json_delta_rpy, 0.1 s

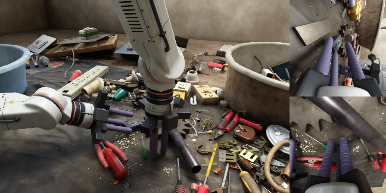R 626 -198 13, 1 0 -100, 41 -91 0, 20. L 698 -76 32, 71 -55 -45, 36 -27 89, 40. Camera 186 -320 388, 85 31 -42, 35 -94 2

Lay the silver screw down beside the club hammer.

{"left": {"grip": 0.47}}
